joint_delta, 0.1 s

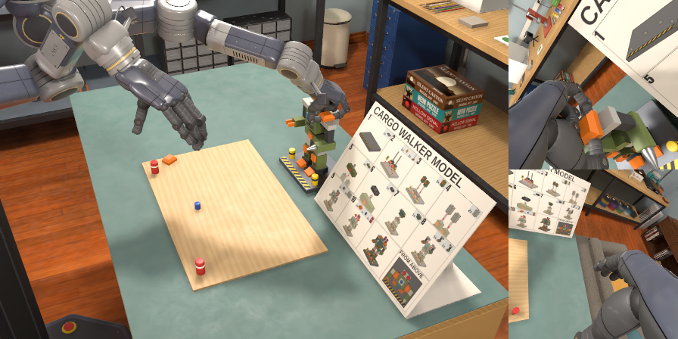R joints -66 83 51 102 -71 -97 -25, 482 -63 411, 0 0 -100, 100 0 0, 96, tips 15 -12 123, 21 106 124, 4 106 125, -13 107 122, -28 104 102. L joints 27 84 -101 32 58 -63 51, 698 418 187, -15 20 -97, -79 -61 0, 16, tips 16 -26 104, 21 -68 106, 7 -45 63, -10 -43 56, -22 -41 51. Torso joints 697. Base. Camera 828 -809 914, -20 78 -59, 97 25 -1

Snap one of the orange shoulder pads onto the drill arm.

R501500500496500501503500 L498491499491502506493485t502481494i500518493m500500500r500500500l500500500 B500500500
